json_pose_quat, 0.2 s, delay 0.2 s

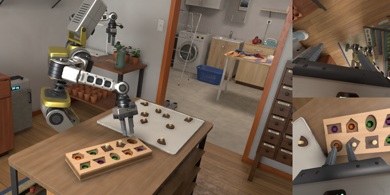R 190 -646 88, 14 -35 -93, -94 -35 -1, 30. L 377 437 288, 0 0 -100, 0 -100 0, 110. Base. Camera -206 -1641 690, 39 84 -36, 92 -37 13
{"right": {"position": [0.190, -0.646, 0.088], "rotation": [0.106, 0.808, -0.558, 0.158], "gripper": 0.030}, "left": {"position": [0.377, 0.437, 0.288], "rotation": [0.000, 1.000, 0.000, 0.000], "gripper": 0.110}, "base": [0.000, 0.000, 0.000]}

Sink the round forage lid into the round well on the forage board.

{"right": {"position": [0.298, -0.593, 0.088], "rotation": [0.093, 0.850, -0.491, 0.164]}}
